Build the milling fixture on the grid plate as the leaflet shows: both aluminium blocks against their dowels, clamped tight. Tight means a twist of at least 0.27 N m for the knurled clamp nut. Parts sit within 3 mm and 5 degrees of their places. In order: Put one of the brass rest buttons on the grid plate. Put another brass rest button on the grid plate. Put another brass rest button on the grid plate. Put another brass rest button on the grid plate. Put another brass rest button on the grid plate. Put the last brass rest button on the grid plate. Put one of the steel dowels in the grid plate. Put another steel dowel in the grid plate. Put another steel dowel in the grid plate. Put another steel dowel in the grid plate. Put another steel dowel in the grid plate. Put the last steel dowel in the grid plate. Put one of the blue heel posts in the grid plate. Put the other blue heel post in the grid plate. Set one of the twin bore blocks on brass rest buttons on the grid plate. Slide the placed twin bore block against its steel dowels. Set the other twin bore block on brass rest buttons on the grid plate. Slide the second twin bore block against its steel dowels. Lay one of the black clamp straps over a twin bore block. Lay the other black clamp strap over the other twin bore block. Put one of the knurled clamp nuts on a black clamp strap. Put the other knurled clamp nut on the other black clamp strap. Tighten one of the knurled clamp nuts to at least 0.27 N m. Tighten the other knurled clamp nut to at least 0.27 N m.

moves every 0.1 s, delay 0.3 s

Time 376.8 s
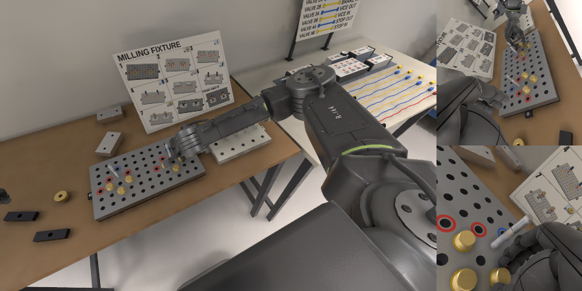C552 R469632343500600500442500582017t512524604i520554605m505555605r491535547l482535543e553563335 L384592277500600500438500421081t513510603i518411604m503410605r489410602l476412586e380549187

R555484559499475500500t500499500r500499504l500499503
R553496558499475500500e538481489
R547508552500478501500r500500502l501500501e523490493
R532519537501484501500e509498497
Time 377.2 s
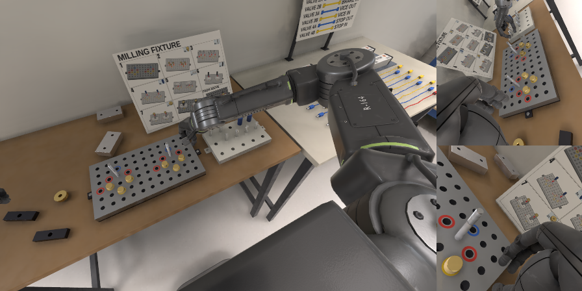C552 R477623352501600500431500572019t512524604i520555605m505556605r491534549l482534545e565553334 L384591277500600500438500421081t513510603i518411604m503410605r489410602l476412586e380549188

R518526520
R507522507r500500502l500500501
R503513501l500500501
Rr500500502l500500501
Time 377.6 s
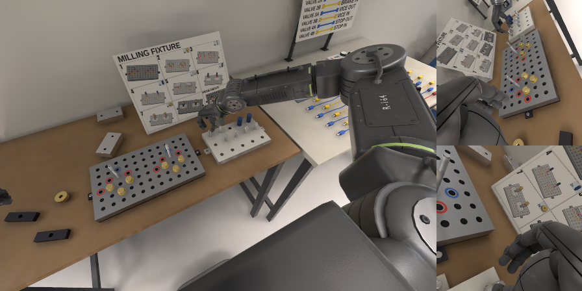C552 R492626369500600499415501553020t512523604i520556605m505556605r491534552l482533547e574550331 L384593277500600500438500421081t513510603i518411604m503410605r489410602l476412586e379549187

Rl500500501
Rl500500501
hold
Rl501500501
